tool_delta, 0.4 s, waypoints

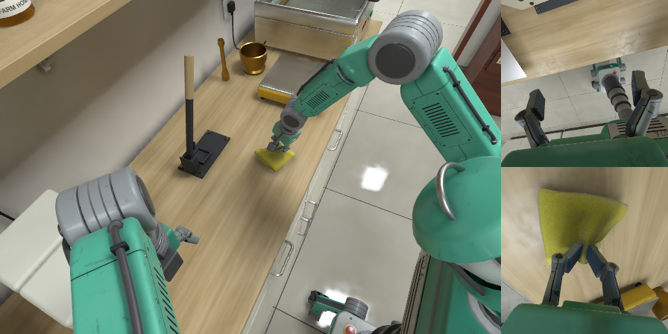R 60 792 670, -20 95 23, -61 -30 73, 8. L -154 480 144, 0 100 0, 48 0 88, 116. Base. Camera 828, -4 80 60, 100 4 0

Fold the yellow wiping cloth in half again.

R499496507495499500497 L500500500500500500500 B500499500
